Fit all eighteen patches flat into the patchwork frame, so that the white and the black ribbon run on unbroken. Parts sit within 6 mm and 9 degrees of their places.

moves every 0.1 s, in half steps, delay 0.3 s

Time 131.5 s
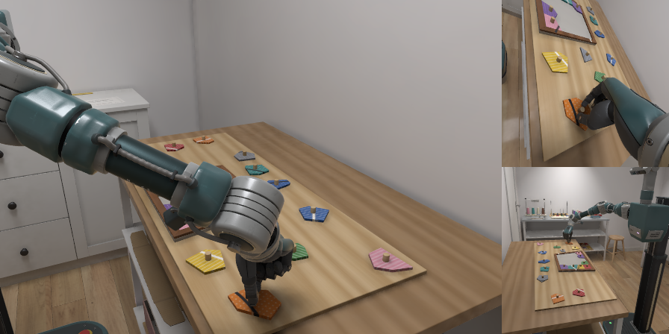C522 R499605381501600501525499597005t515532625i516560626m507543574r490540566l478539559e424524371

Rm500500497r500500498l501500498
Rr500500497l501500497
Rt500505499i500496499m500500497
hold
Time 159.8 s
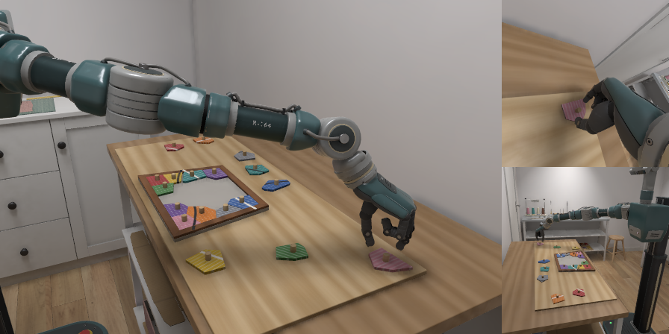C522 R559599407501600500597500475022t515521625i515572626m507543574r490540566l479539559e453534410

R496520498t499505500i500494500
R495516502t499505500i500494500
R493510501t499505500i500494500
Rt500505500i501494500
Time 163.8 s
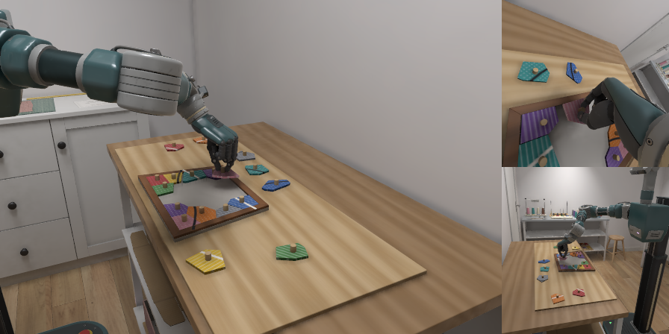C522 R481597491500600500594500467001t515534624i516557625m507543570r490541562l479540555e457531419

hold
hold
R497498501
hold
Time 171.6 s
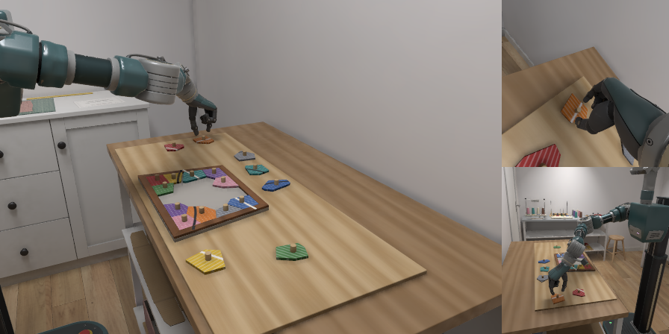C522 R459600587500600500570500571022t515521625i515573626m507543574r490540566l478539559e444541486

hold
R500506500t500506500i500494500
R502514501
R502522501t500506500i500494500
R500522500t500505500i500494500
R498518499t500505500i500494500
R498512499t500505500i500493500
Rt500505500i501493500
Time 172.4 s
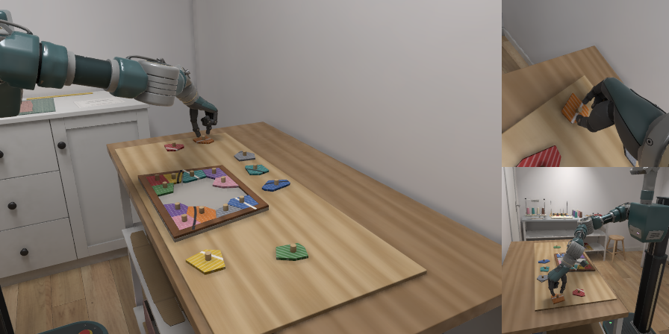C522 R460603587500600500570500571012t515528625i515566626m507543574r490540566l478539559e443543487

Rt500505500i501493500
Rt500505500i501493500
Rt500504498i500495498r500500499
R498500499i501495497m500500498r500501498l501500499
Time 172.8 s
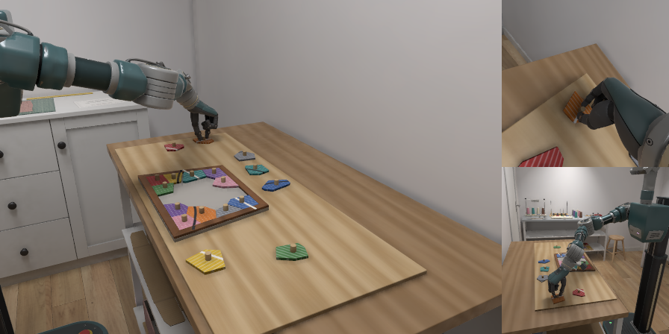C522 R460606587500600500570500571003t515533625i516559626m507543574r490540566l478539559e443544487

Ri501496498m500500497r500500497l501500498
Rr500500497l500500498
Rm500500497l500501498
R498492499
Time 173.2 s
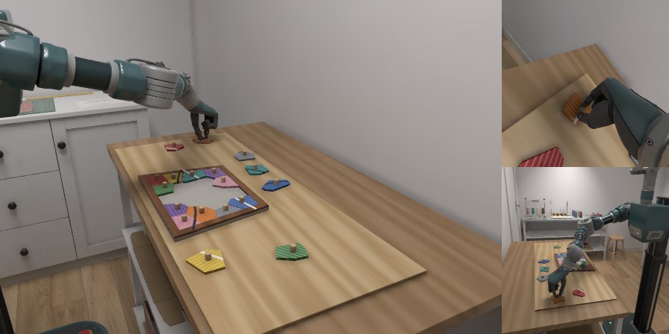C522 R460605587500600500570500571002t515533624i516557626m507543574r490540565l479539559e443544487

R498484499
R498468495500498500500
R499456488500494500500
R501446470500486500500
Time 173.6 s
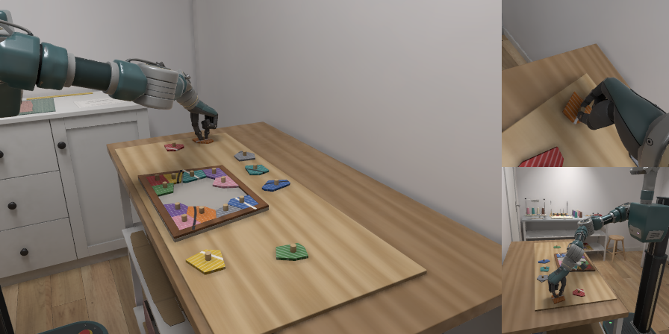C522 R460605587500600500570500571002t515534624i516557626m507543570r490540562l479540556e443543487

R503446446499476502500e544470437
R507456417499462502500e554474401
R509470394499450502500e554478377
R508486376499440502500
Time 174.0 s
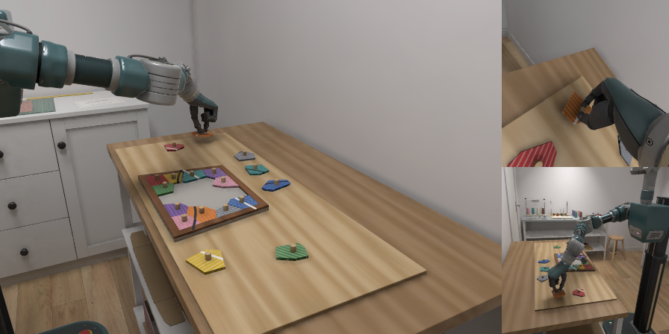C522 R460596583501600500565500576002t515534624i516557626m507543569r490540562l479540556e449539479

R509496370500436500500
R507500369499434502500
R507502369499434502500
R509500370499434502500
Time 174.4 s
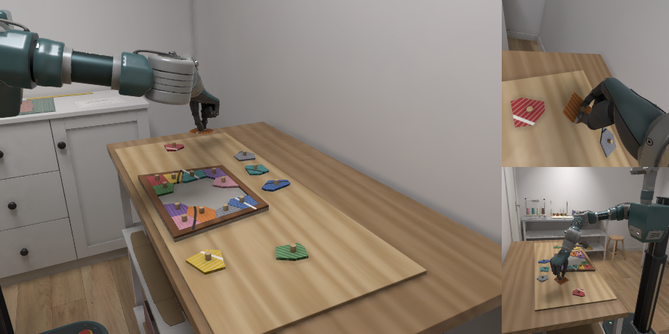C522 R462591565500600500541500591002t515534624i516557626m507543569r490540562l479540556e456536460

R509502370499434502500t501504500r500501499
R509500370499434502500
R506502371499434502500
R507502374499436502500e480502427
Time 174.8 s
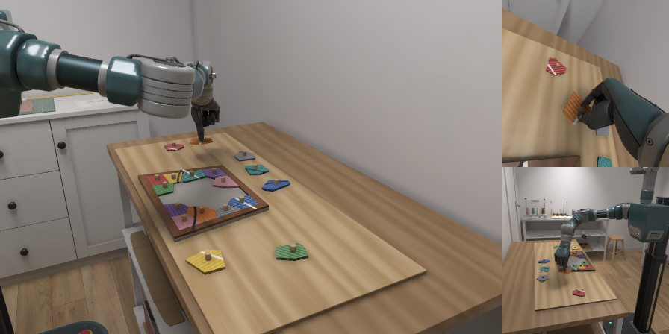C522 R464590536501600500491500600002t515534624i516557626m507543569r490540562l479540556e458536429

R506506380499440502500e481502441
R506514395499446502500e483504455
R505524412499454502500e486506467
R504532438497468501500
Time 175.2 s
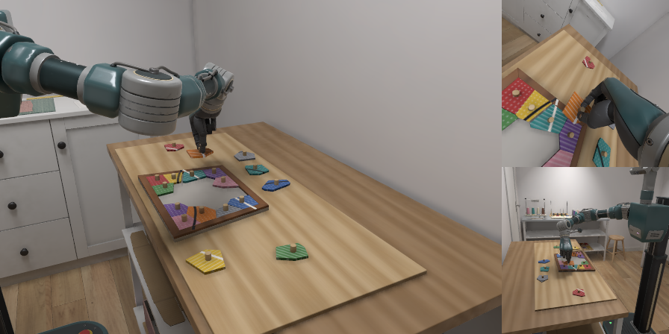C522 R465591513501600500454500589002t515534625i516557626m507543569r490541561l479540556e455537416

R501538459497480501500
R498532481
R497522492499496502500
hold
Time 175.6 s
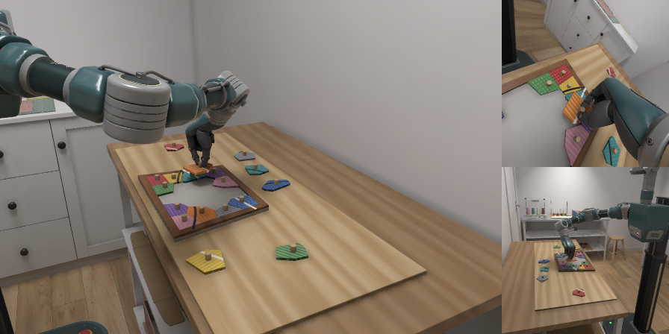C522 R467596494501600500428500569002t515534625i516557626m507543569r490541561l479540556e452538408

hold
hold
R497500501
hold
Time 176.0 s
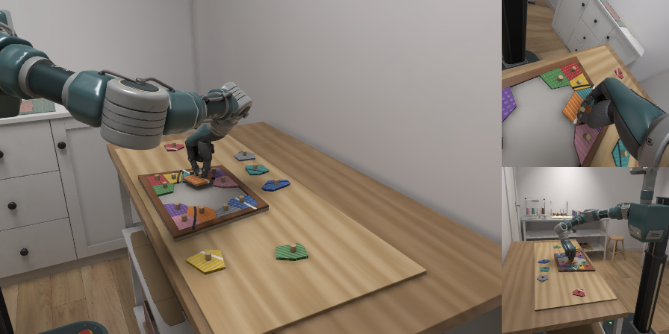C522 R467600492500600500426500567002t515534625i516557626m507543569r490541561l479540556e451539408

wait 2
R497500501499500497500
R499502502499502497500
R499502502
R500504500502504496500
R499506502
R499506502
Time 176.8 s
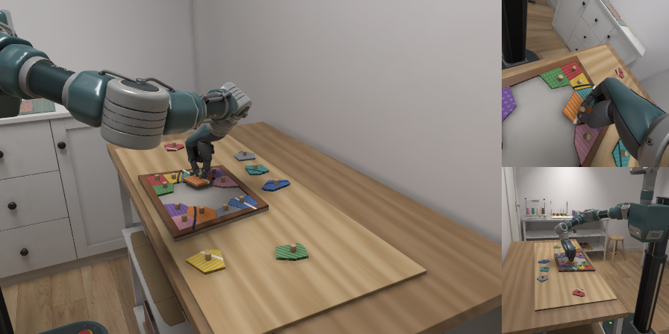C522 R467600492501600500426501567002t515534625i516557626m507543569r490541561l479540556e451539408

R497506501
R497506501
R498506504
R500504509
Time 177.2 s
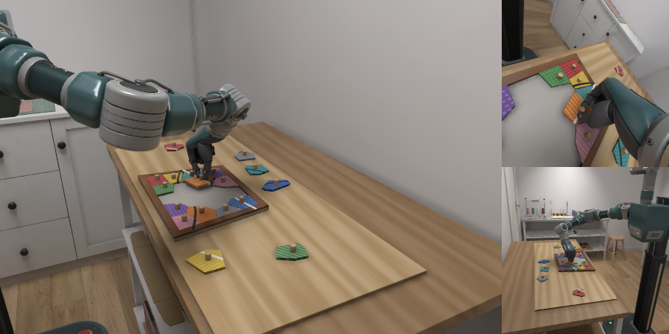C522 R468601493502600500427501569002t515534625i516557626m507543569r490541561l479540556e451540408

R502504510
R502502510
hold
hold
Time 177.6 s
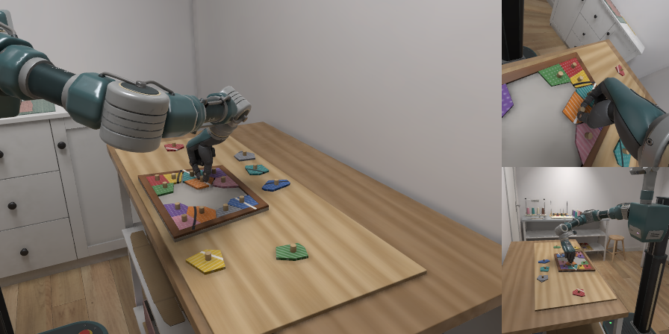C522 R468603494502600501427501569002t515534625i516557626m507543569r490541561l479540556e451541409

hold
R497500501
hold
hold
Rt501504499
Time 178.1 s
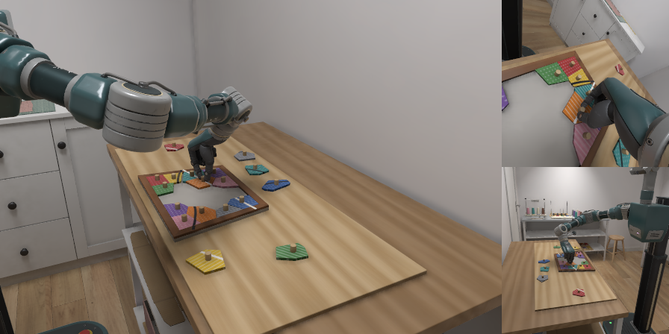C522 R468603494502600500427501569002t515534625i516557626m507543569r490541561l479540556e451541410

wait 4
Rt501503499i500497499
R497500501t500501500i500499500
Rt500499500i500501500
Rt500498500i500502500
Rt500498500i500502500
R498496499t500497500i500503500
R498490499t500494500i499509500m500500501r500500501l500500501
R499480502t500490499i499514499m500500502r500500502l500500502
R502466501498504499500l500499503
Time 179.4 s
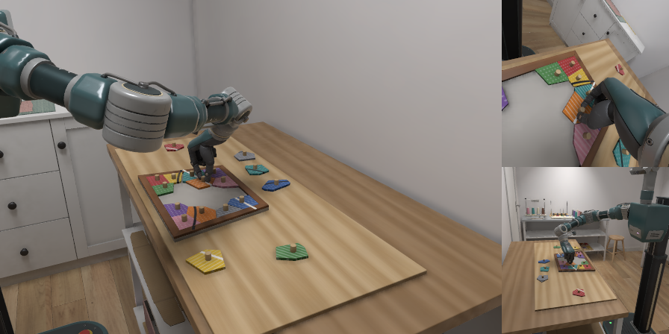C522 R468603494502600501427501569005t515531625i516558626m507543569r490541561l479540556e451541410

R511454501498510499500m499500502r500500502
R531452499500528500500i500501500m499500503r500500502
R554460498500548500500e498476481
R574472496500566500500r500499501e495478478
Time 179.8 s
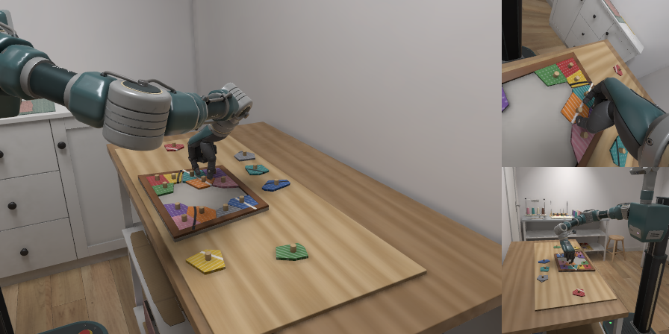C522 R469600494502600500428501569020t515523624i515571625m507543571r490541563l478540558e452540409

R586482495500576500500r500499501e495486482
R592492496500582500500e494490484
R597496496500586500500e496490489
R597500496501586498500e501492498
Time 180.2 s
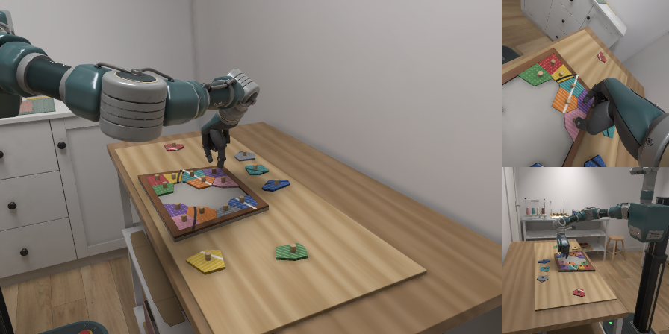C522 R479592494502600499451502587022t515521624i515573625m506543574r490541565l478539559e451535406

R592506496501582498500e503490503
R580512497501574498500
R569518498501564498500
R552528497499548497500
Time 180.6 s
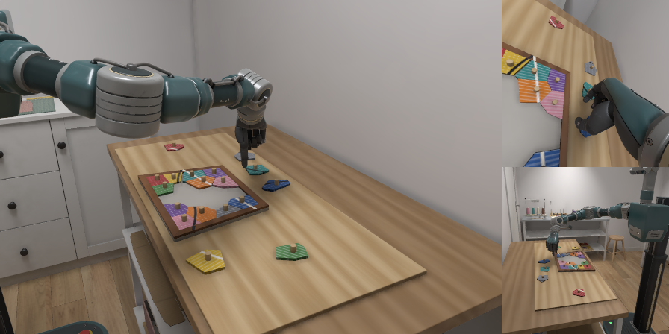C522 R498591492500600499507501600022t515521624i515573625m506543574r490540566l478539559e451533404

R537534497499534497500
R518530499499518497500
R506522501501508498500
R499510502
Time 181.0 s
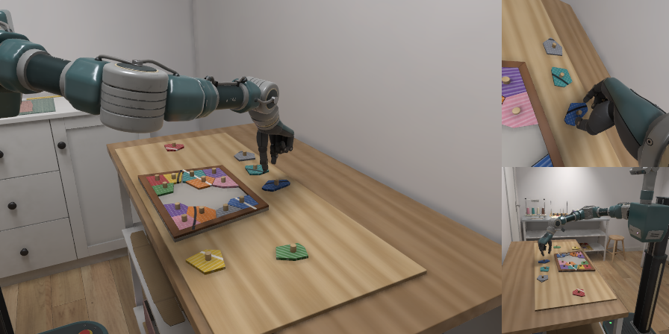C522 R513594492499600500549501587022t515521624i515573625m506543574r490540566l478539559e452533407

R497504501
hold
hold
hold
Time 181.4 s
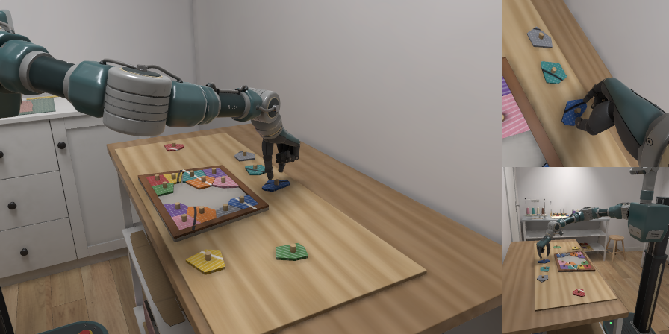C522 R516599491500600500557500582022t515521624i515573625m506543574r490540566l478539559e453535408

hold
hold
R497498503
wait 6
R497504501t500504500i500496500
R500512500
R500520500t500504500i500496500
R500522500502500501500t500503500i500496500
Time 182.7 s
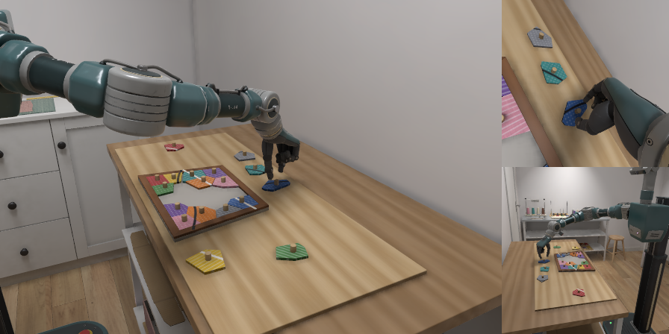C522 R516599492500600500557500582022t515521624i515572625m506543574r490540566l478539559e453535409

R497518501t500503500i500496500
R498512499t500503500i500496500
R497504501t500503500i500496500
Rt500503500i500496500
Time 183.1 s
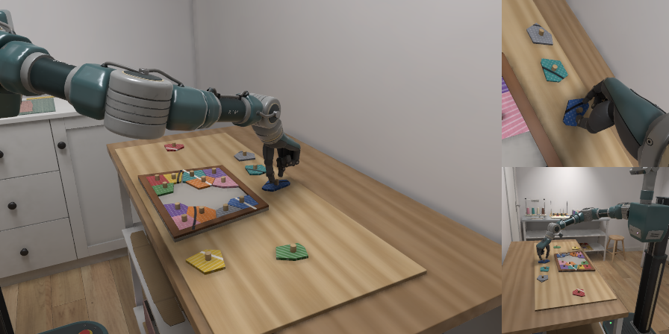C522 R516603492500600500557500582015t515525624i516568625m506543574r490540566l478539559e453536409

Rt500503500i500496500
Rt500503500i500496500
Rt499503500i500495500
Rt499503500i500495500
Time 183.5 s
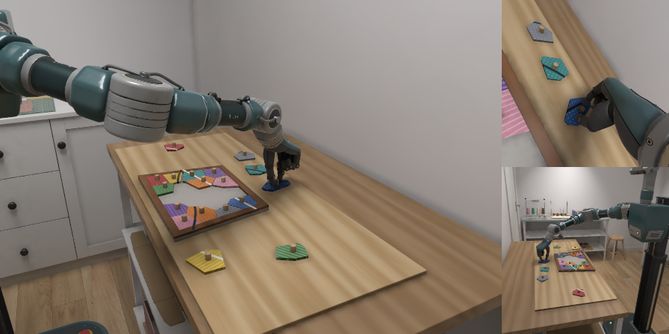C522 R516605491500600501557500582009t515529624i516563625m506543574r490540566l478539559e452537410

Rt500503500i501495500
Rt500502500i500496500
R497492501t500503499i500496498m500500499r500500499
R496484500m500500498r500501498l501500498
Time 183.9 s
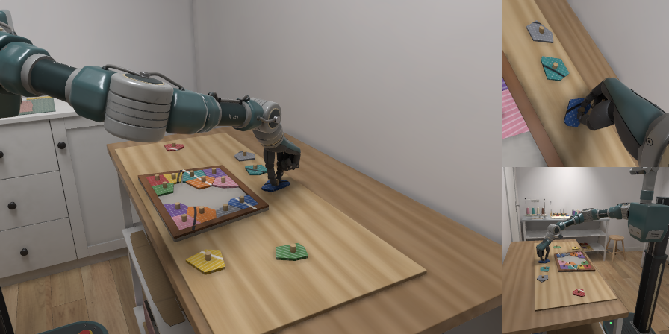C522 R516605491500600501557500582003t515532624i516558626m506543574r490540566l478539559e452537410

R491468500500496500500t501506499i501495499m500500497r500500497
R483454499500490500500r500500497l500500498
R466446498500474500500t501505499m500500498l500500498e496480480
R445448495498458499500e492482474
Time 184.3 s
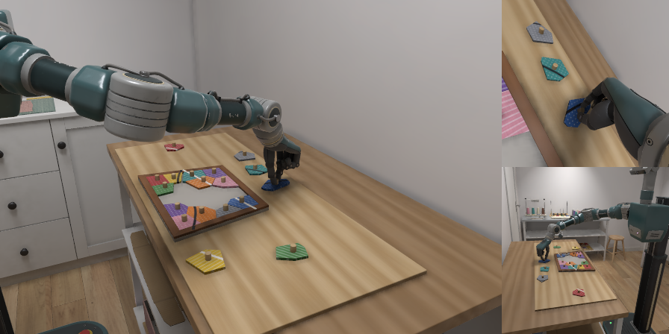C522 R516603491500600501557500582002t515532624i516556625m506544573r490540565l479539559e452537409

R423460491500440500500e489488471
R407474491499428502500
R399488489499418502500
R395496489499414502500
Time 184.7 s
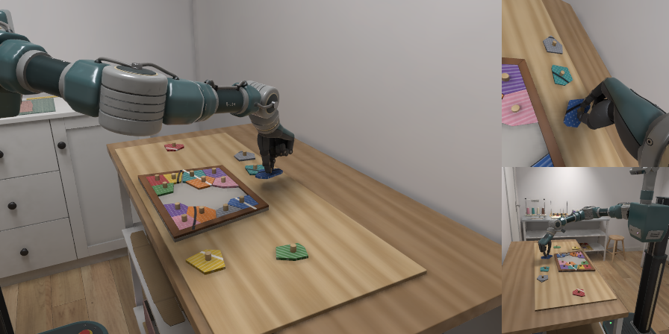C522 R508593491500600500538500593002t515533624i516557626m506544570r491540562l479539556e451532403

R392498490501414503500
R391500488501414503500
R394502487499416502500e502504505
R399506489499418502500e506504511
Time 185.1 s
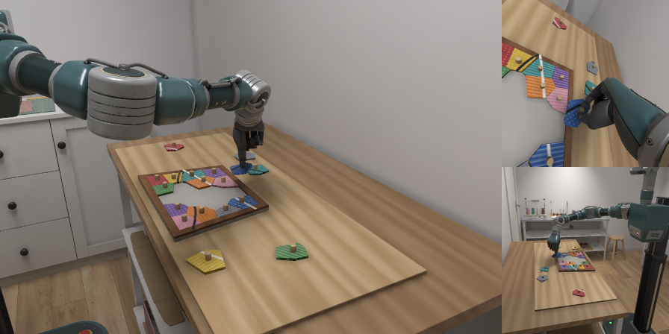C522 R489591488500600500483500599002t515533624i516556626m506544570r491540562l479539556e448534400

R411512492499428502500e508506517
R422522493499438502500
R440530492499454502500
R458536496499468502500
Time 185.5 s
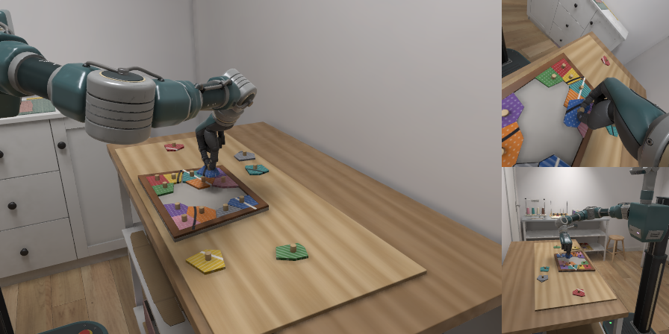C522 R469591486501600500433500574002t515533624i516556626m506544570r491540562l479539556e449535401

R477532498500484500500
R489522499500492500500
R496510500
hold
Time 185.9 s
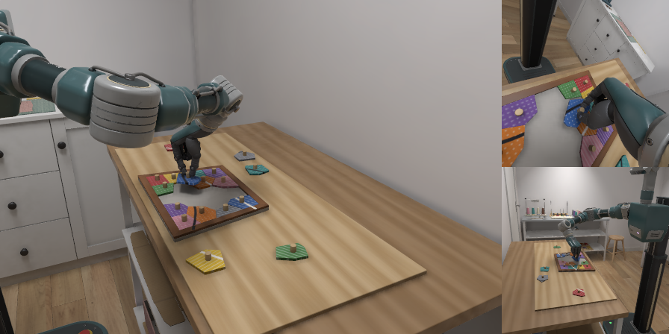C522 R458597485500600500414500551002t515533624i516556626m506544570r491540562l479539556e449538403

hold
hold
hold
R497500501499500502500
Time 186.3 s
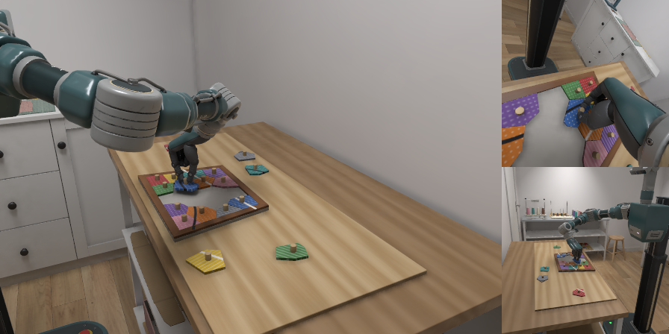C522 R458600485500600500413500550002t515533624i516556626m506544570r491540562l479539556e449539403

R497504503502498505500
R497508503502498505500
R497508501
R499506502
R497506503500500500500
R496506505
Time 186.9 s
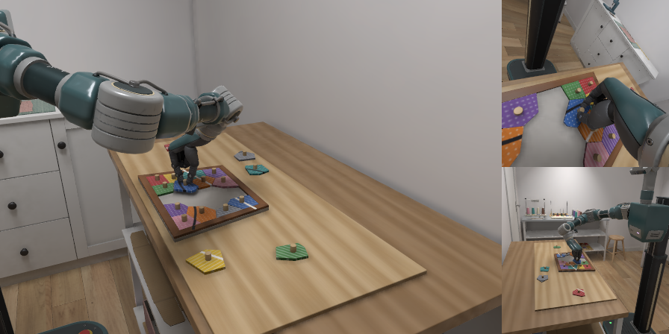C522 R458601485497600501413497549002t515533624i516556626m506544570r491540562l479539556e449540404

R495506506
R494504508
R494502508
R495500506
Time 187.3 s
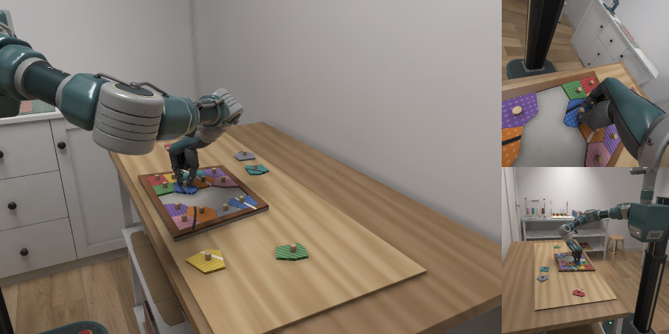C522 R458602486497600501413497549002t515533624i516556626m506544570r491540562l479539556e450541405

hold
hold
hold
R497502501t500503499i500497499m500500499
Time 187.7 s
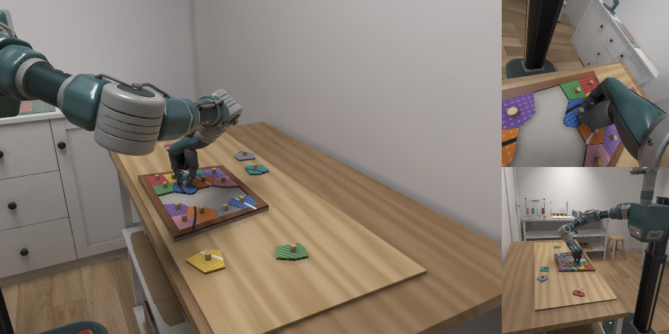C522 R457603487497600501413497549002t516533625i516556626m506544570r491540562l479539556e450541406

Rt500501500i500499500m500500499
R497502501t500499500i500501500m500500501
Rt500499500i500502500m500500501
R497498501t500498500i500503500
R497494501t500497500
R497488501t500493500i499510500m500500501r500500501l500500501
R497484501t500489499i499514499m500500502r500500502l500500502
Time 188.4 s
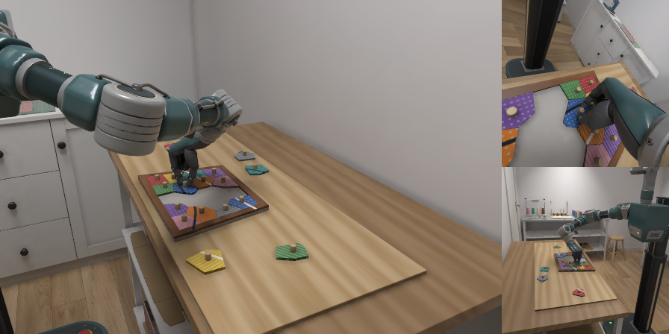C522 R457603487497600501413497549005t515531625i516557626m506544570r491540562l479539556e450541406

R500470504500502500500m500500502
R504460511500508500500t500497500m500500502r500500502l500500502
R515454529500524500500m500500502r500500502e507480503
R527460547500542500500
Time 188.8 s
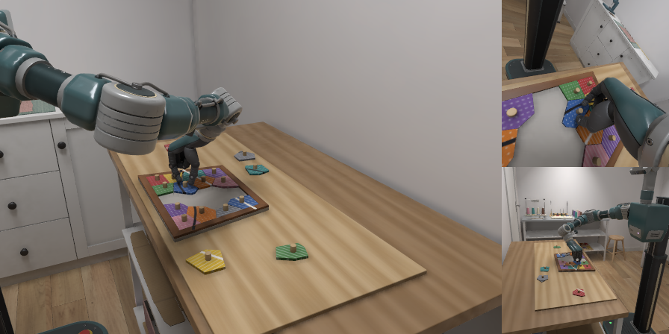C522 R457601487497600501413497549019t515522624i516569626m506544572r491540563l479539557e450540405

R540472567498558499500t500501500l500500501
R546482578499568497500
R550492589499576497500
R554496593499582497500e515492535
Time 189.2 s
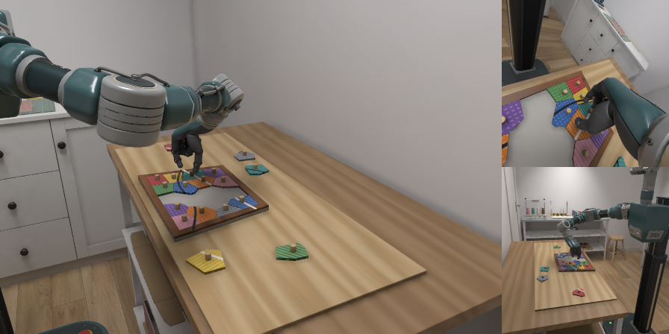C522 R461593493497600501424497565022t515521624i515572625m506544574r491540565l478539559e451537407

R556500594499584497500e518486543
R555498596500582496500
R554500595500582496500
R555500596499582497500
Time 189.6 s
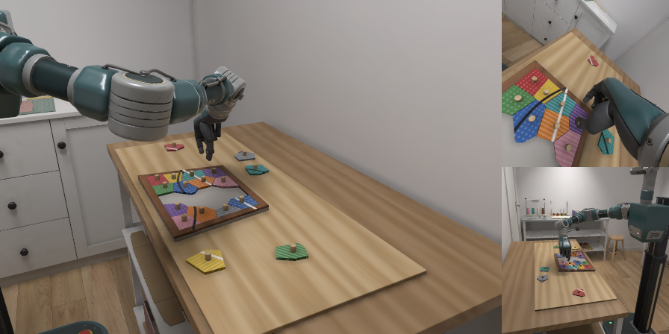C522 R471591508498600501461498592022t515521624i515572625m506544574r491540566l478539559e454537412

R553502592499580497500
R551506587499576497500
R544512577500568496500e507500591
R538520566499558497500
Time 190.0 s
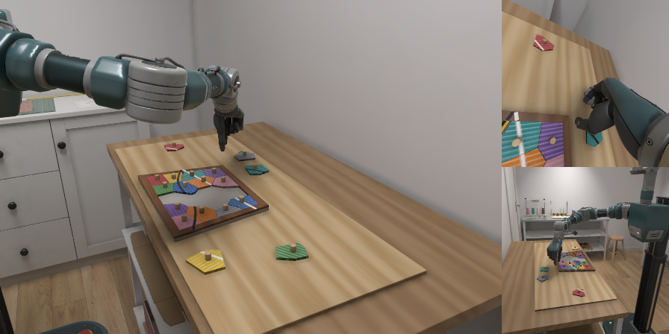C522 R484591529499600501523500597022t515521624i515573625m506544574r491540566l478539559e458533429

R527528547499544497500
R516534532499530497500
R509530515499516497500
R502522505
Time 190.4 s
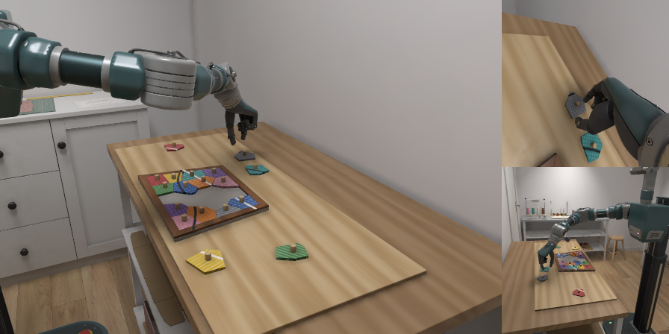C522 R493594544499600500563500578022t515521624i515573625m506544574r491540566l478539559e459534446

R499510502
hold
hold
hold
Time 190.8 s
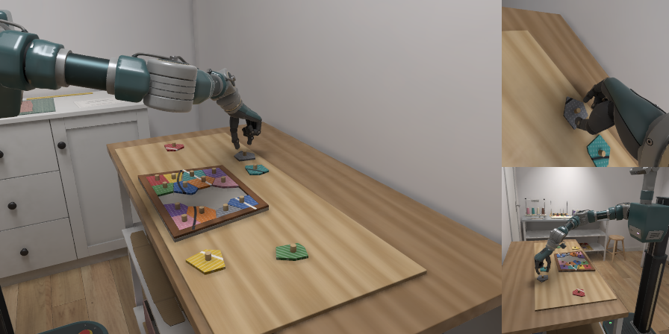C522 R495599547500600500570500571022t515521624i515573625m506544574r491540566l478539559e458537450

hold
R500506500t500505500i500496500
R502514501502500501500
R502522501t500505500i500496500
R502522501t500504500i500496500
R499516502t500504500i500496500
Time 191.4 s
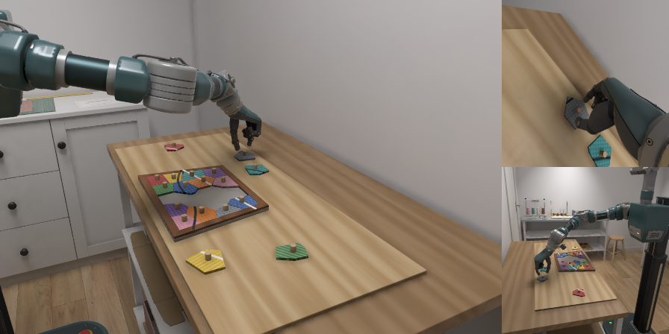C522 R495600547500600500570500571020t515522624i515572625m506544574r491540566l478539559e458537450

R497512501t500504500i500496500
Rt500504500i500495500
Rt500504500i500495500
Rt500504500i500495500
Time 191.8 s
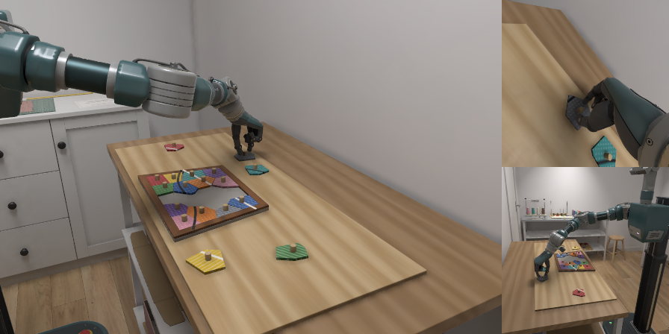C522 R496604547499600501570500571011t515529624i516566625m506544574r491540566l478539559e457540450

Rt499504500i500495500
Rt499504500i500495500
Rt500501500i500498500
Rt501503499i501496499m500500499r499500499l501500499
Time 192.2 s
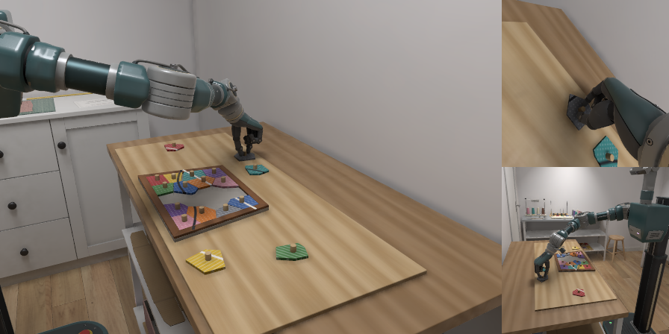C522 R496605547499600501570500571004t516533624i516561626m506544574r491540566l478539559e457540450

R497498501m500500497r499500498l501500498
R497492501t501506499i501495499r500500497l500500497
R498482499t500506499m500500497r500501498
R495466496500502500500t500505499r500501498
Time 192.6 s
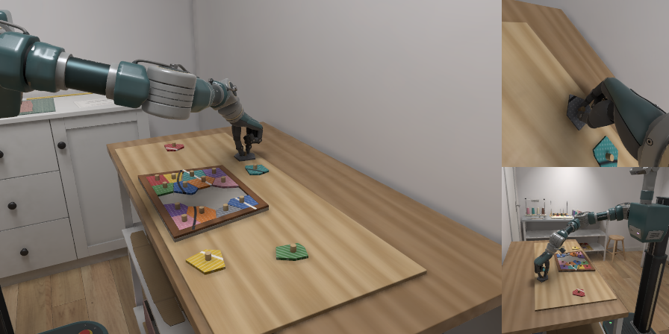C522 R496605547499600501570500571002t515534625i516558626m506544574r490540565l479539559e457540450

R491454487500506500500m500500498e507472484
R479446469500516500500
R468448446498528499500
R452460421498542499500
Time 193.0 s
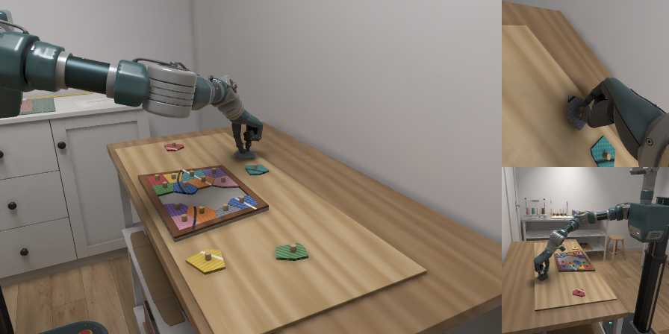C522 R495601546499600501571500571001t515535625i516558626m506544570r490541562l478539556e458537449

R441474403500554500500
R434490389500562500500e496500432
R431498385499564502500e493502438
R432500383497566501500e491506443
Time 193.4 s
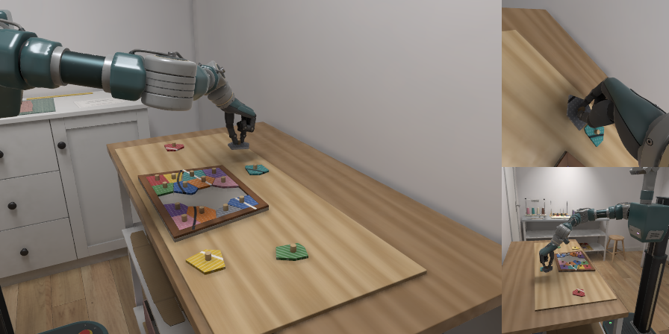C522 R488592534500600501585499553001t515535625i516558626m506544569r490541562l478539556e459534436

R430500383497566501500e488512449
R430500383497566501500e487512450
R429502382497564501500e485516451
R431502385497564501500e484516453
